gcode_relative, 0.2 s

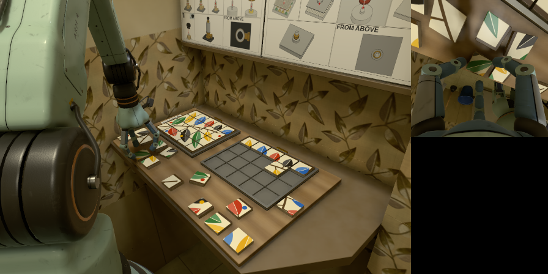R 367 305 846, 0 0 -100, -40 -91 0, 56, tips 0 -36 147, 31 18 147, -32 18 147. Base. Camera -103 -288 1294, 70 50 -51, 54 -84 -9

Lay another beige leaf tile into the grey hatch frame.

G91 G1 X0.0 Y0.1 Z-6.1
